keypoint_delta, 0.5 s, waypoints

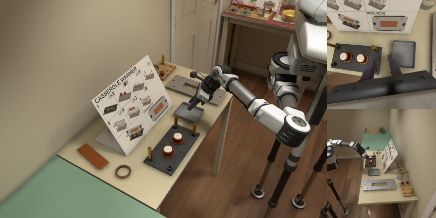R 115 863 1008, -51 85 12, 23 0 97, 36. Base. Camera 1011, -1 66 75, 100 1 0

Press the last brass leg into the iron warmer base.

R449480661504503538536503525 B500500500
